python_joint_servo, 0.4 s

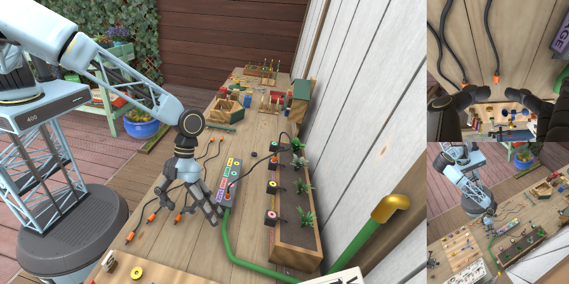R joints 30 59 43 90 106 -64 -134, 817 -142 45, 6 -42 -91, 100 0 7, 25, tips 0 -25 158, 30 125 157, 0 23 160, -30 124 157. Torso joints 543. Camera 1020 -504 586, -23 79 -56, 95 31 5
arm.servo_j([0.521, 1.032, 0.755, 1.568, 1.844, -1.120, -2.337])
arm.gripper.move(0.025)
arm.move_thumb(0.000, -0.025, 0.158)
arm.move_index(0.030, 0.125, 0.157)
arm.move_middle(0.000, 0.023, 0.160)
arm.move_ring(-0.030, 0.124, 0.157)
torso.move(0.543)

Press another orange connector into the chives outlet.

arm.servo_j([0.508, 1.049, 0.737, 1.570, 1.821, -1.110, -2.300])
arm.move_thumb(0.000, -0.026, 0.158)
arm.move_index(0.030, 0.126, 0.156)
